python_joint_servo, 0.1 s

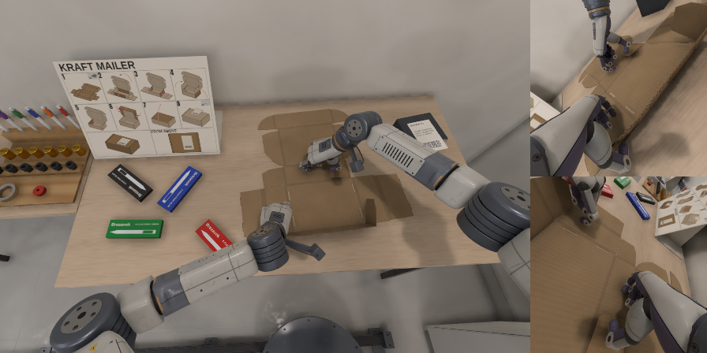R joints 66 7 -77 41 89 -62 -56, 644 -21 7, -3 -18 -98, 13 97 -18, 34, tips 15 13 109, 15 81 110, 6 43 74, -10 40 66, -22 39 60. L joints 40 45 -73 119 19 -67 60, 462 121 14, 0 1 -100, -96 27 0, 34, tips 15 -13 110, 15 -81 110, 6 -43 74, -10 -40 66, -21 -39 60. Torso joints 723. Base. Camera 252 166 728, 47 -1 -88, -5 -100 -2
right.servo_j([1.149, 0.123, -1.340, 0.719, 1.556, -1.085, -0.982])
right.gripper.move(0.034)
right.move_thumb(0.015, 0.013, 0.109)
right.move_index(0.015, 0.081, 0.110)
right.move_middle(0.006, 0.043, 0.074)
right.move_ring(-0.010, 0.040, 0.066)
right.move_little(-0.022, 0.039, 0.060)
left.servo_j([0.696, 0.794, -1.275, 2.068, 0.338, -1.171, 1.045])
left.gripper.move(0.034)
left.move_thumb(0.015, -0.013, 0.110)
left.move_index(0.015, -0.081, 0.110)
left.move_middle(0.006, -0.043, 0.074)
left.move_ring(-0.010, -0.040, 0.066)
left.move_little(-0.021, -0.039, 0.060)
torso.move(0.723)
base.move(0.000, 0.000, 0.000)

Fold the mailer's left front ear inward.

right.servo_j([1.146, 0.109, -1.343, 0.691, 1.554, -1.082, -0.991])
right.gripper.move(0.038)
right.move_thumb(0.016, 0.013, 0.109)
right.move_index(0.013, 0.089, 0.112)
right.move_ring(-0.010, 0.040, 0.067)
right.move_little(-0.021, 0.039, 0.060)
left.servo_j([0.774, 0.803, -1.291, 2.004, 0.486, -1.041, 0.846])
left.move_thumb(0.015, -0.013, 0.109)
left.move_index(0.015, -0.081, 0.111)
